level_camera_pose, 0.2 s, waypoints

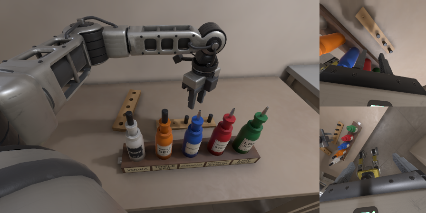R 323 3 93, 0 100 0, 81 0 -59, 110. L 121 357 379, 0 100 -1, 77 1 64, 36. Base. Head 36 45. Camera 1306, 0 71 71, 100 0 0
R581501273500600500581500441110 L530589345500600499577501564036 B500500500 E500500

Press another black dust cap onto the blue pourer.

L537601352500600500577500564036 E499500
